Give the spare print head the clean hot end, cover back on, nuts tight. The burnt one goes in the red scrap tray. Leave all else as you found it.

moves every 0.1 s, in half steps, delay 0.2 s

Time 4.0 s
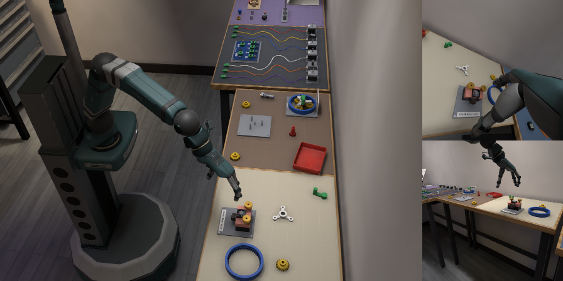C543 R492738457501600501573500432096t515488623i521606624m504606625e403674532

hold
B500500496
B500500485
B500500470
R498500498 B500500456
R498500498 B500500444
B500500434
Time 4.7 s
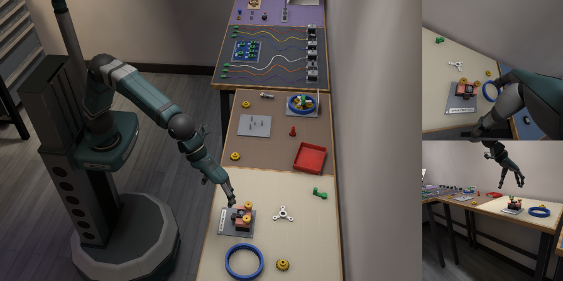C543 R484738446500600500568500427096t515488623i521606624m504606625e401674529

R500500498 B500500429
B500500426
R498500500 B500500427
B500500431
B500500438
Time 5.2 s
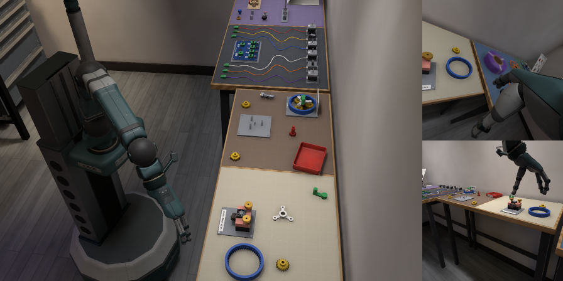C543 R450738418501600500547500412096t515488623i521606624m504606625e391674519

B500500447
R500500500 B500500459
R502500499 B500500474
R503500501 B501500488
R503500501 B506500490
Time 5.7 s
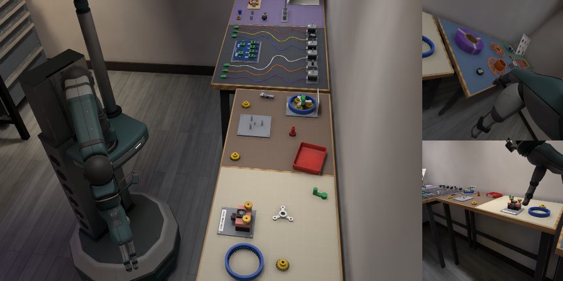C543 R423738404501600500530500405096t515488623i521606624m504606625e383674514

B518500479
R499502498 B533499462
R500504496 B545498447
B553497436
R499500498 B557496431
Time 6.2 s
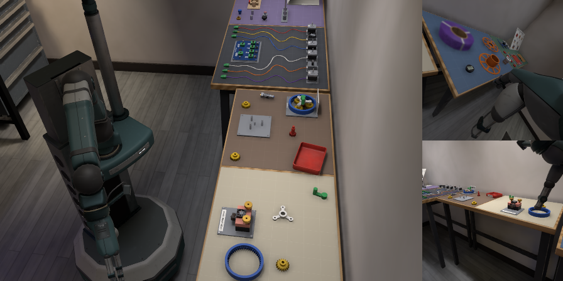C543 R414738387501600500518500402096t515488623i521606624m504606625e388674504

R499500498 B559496430
B556497436
B549497444
B538498454
B525499470
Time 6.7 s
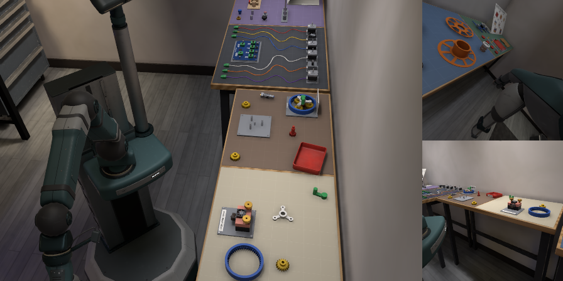C543 R394738360501600500496500400096t515488623i521606624m504606625e394674477

B512499488
R503498503
hold
hold
hold
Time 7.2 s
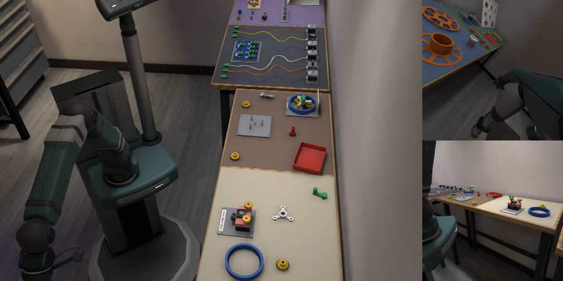C543 R388738355501600500491500400096t515488623i521606624m504606625e394674471

hold
hold
E507503
E529511
E557521
E578528
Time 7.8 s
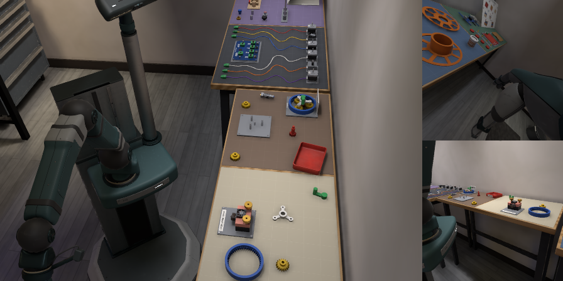C543 R388738355501600500490500400096t515488623i521606624m504606625e394674471

E578528
E556520
hold
hold
hold
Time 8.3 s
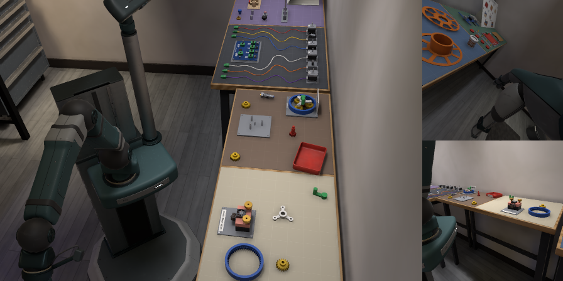C543 R388738355501600500490500400096t515488623i521606624m504606625e394674471

R502500499
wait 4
Ri501500500m501500500
R498500501i502500500
Rm502500500
hold
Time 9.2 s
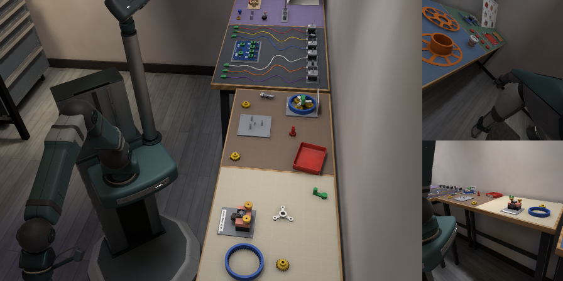C543 R388738355501600500490500400096t515488623i523605624m505606625e394674471

Ri501500500
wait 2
R510500508500504496500t500504501i500494501m500495500
R522500519503508492500t500511501i500485501m500488500
R540500534506514484500t500512501i500486501m500488500
R557502547508522479500t500513500i500489500m500488500
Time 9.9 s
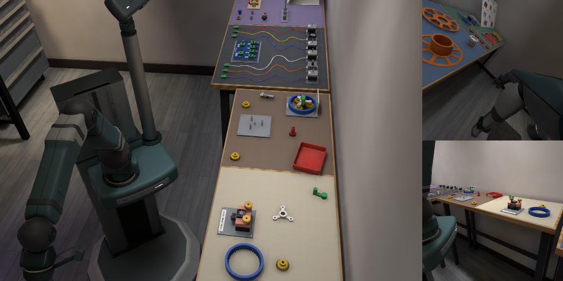C543 R390738357504600501488501401092t515492624i524598626m506601625e395674473

R570502558510526473500t500511500i500489500m500488500
R579500563511530471500t500512500i500489500m500488500
R583502565513530472500t500512500i500490500m500488500
R585502566514530474500t500507500i500499500m500498500
R585502566514530474500t501525496i499490499m500489498
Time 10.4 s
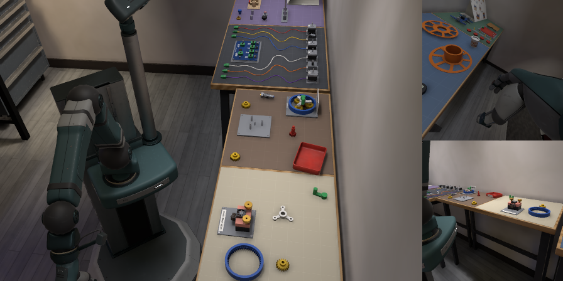C543 R412738374530595506464517408052t515513624i524579626m506581625e399669484

R586502568515530475500t500502500i500497500m500498500
R588502567516530477500t501521496i499487498m500486497
R588502567519530478500t499491501i501503500m500502501
R588502567518528481500
R587502566518528483500
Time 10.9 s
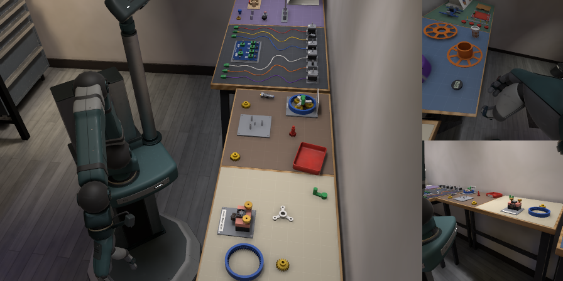C543 R432739390550586507448537423026t516529623i523570625m506571624e401666496

R587502566519528485500
R588502567518526487500
R590502567518526487500
R590504567519526489500
R590504567519524493500
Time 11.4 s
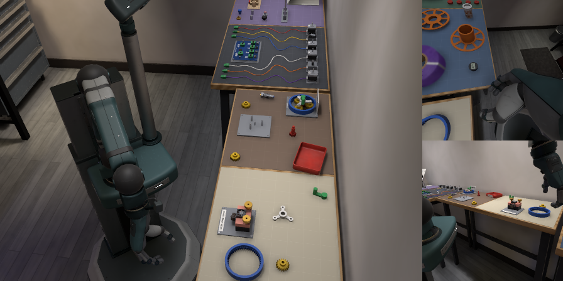C543 R457739409564576506437557448045t515517624i524577625m506577625e402665502

R589504569519524493500
R592504570518524496500
R592504570517524499500
R591506568518524501500
R591506568516524501500
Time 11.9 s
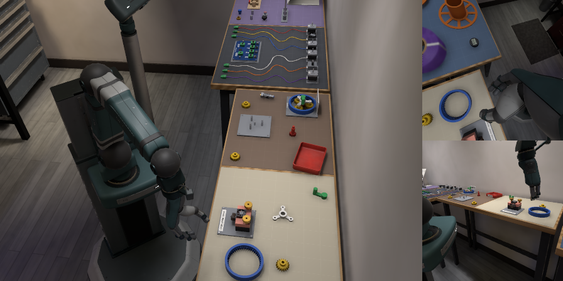C543 R480740426568573503430566474045t515517624i524577625m506577625e405666501

R591506568514524502500
R589506569513526505500
R588506567511526506500
R587506566510526507500
R578506559508524507500
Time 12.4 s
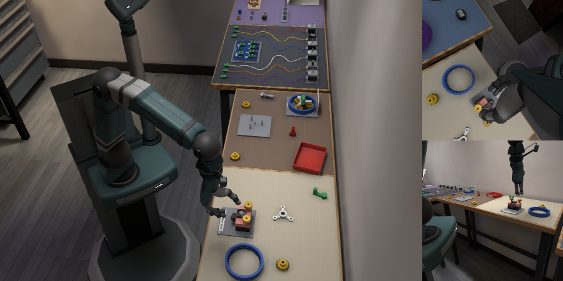C543 R503742444565576496424565499045t515517624i524577625m506577625e416668498

R565508550505520506500
R548512537504516505500
R534518526502512504500
R520520515
R509518505500502500500
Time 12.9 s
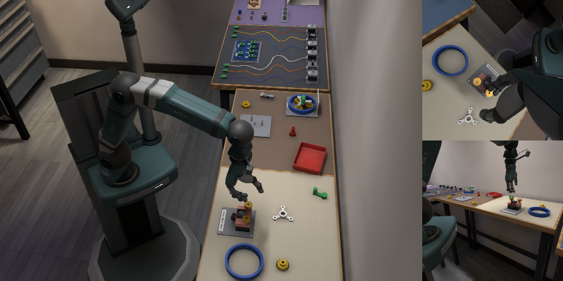C543 R516745454560580489422561514045t515517624i524577625m506577625e428672496

R501516502
R500510500
R500504500
R499502498
R499502498
